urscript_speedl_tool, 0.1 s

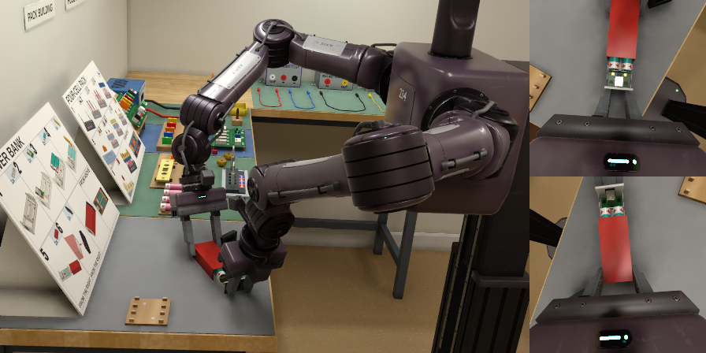R -82 620 1159, 20 91 -36, -88 0 -47, 48. L -3 620 1014, -20 91 37, 88 0 48, 24. Base. Camera 639, 3 36 93, 100 -7 0

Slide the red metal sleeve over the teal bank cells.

speedl(in_tool([0.124, -0.005, 0.057, 0.00, 0.00, 0.00]), a=5) # right
rq_move(166) # right
speedl(in_tool([-0.003, 0.001, -0.002, 0.00, 0.00, 0.00]), a=5) # left
rq_move(199) # left
set_base([0.000, 0.000, 0.00])
